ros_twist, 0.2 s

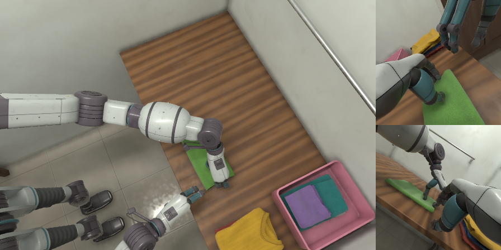R 562 -195 75, 52 10 -85, 84 15 53, 60, tips 21 17 153, 30 98 155, 6 98 155. L 700 -155 25, 0 -2 -100, 0 100 -2, 40, tips 21 -27 153, 30 -88 155, 6 -88 154. Base. Camera 527 -260 1148, 14 30 -94, 90 -43 0

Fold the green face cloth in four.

right_twist: {linear: {x: 0.000, y: 0.000, z: 0.000}, angular: {x: 0.00, y: 0.00, z: 0.00}}
right_gripper: {position: 0.061}
right_thumb: {thumb_x: 0.000, thumb_y: 0.000, thumb_z: 0.000}
right_index: {index_x: 0.000, index_y: 0.000, index_z: 0.000}
right_middle: {middle_x: 0.000, middle_y: 0.000, middle_z: 0.000}
left_twist: {linear: {x: 0.001, y: 0.011, z: 0.000}, angular: {x: -0.02, y: 0.01, z: 0.00}}
left_gripper: {position: 0.032}
left_thumb: {thumb_x: -0.001, thumb_y: -0.013, thumb_z: 0.000}
left_index: {index_x: 0.000, index_y: 0.015, index_z: 0.000}
left_middle: {middle_x: 0.000, middle_y: 0.019, middle_z: 0.000}
cmd_vel: {linear: {x: 0.000, y: 0.000}, angular: {z: 0.00}}
